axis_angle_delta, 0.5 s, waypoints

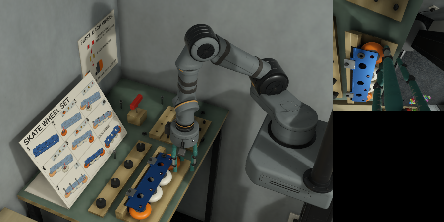R 402 66 37, 0 -1 -100, -49 -87 1, 56. Base. Camera -27 1135 1304, 32 -68 -66, -90 -43 1

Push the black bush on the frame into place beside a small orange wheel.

position: 3.1 0.4 4.0; rotation: 0.00 -0.01 1.00 9.0; gripper: 2.9
base: 0.0 0.0 0.0
